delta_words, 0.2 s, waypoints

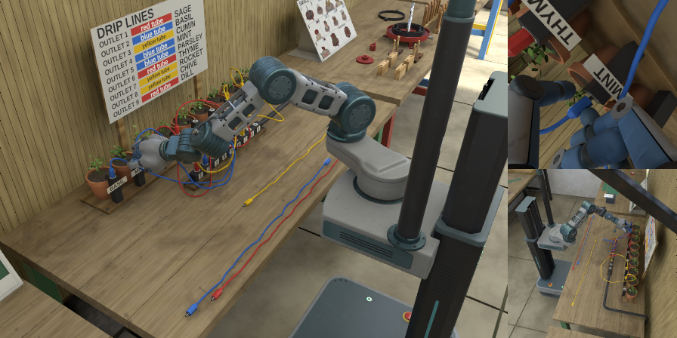R -363 799 1183, -74 48 47, -52 4 -86, 16, tips 0 -40 158, -17 0 122, 0 -6 143, 23 0 94. Base. Camera 916, -1 58 82, 100 1 0

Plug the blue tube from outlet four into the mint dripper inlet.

R left 1 up 4 near 3 tipleft 1 close 16t500500500i494500490m500491492r501500505 B500500500
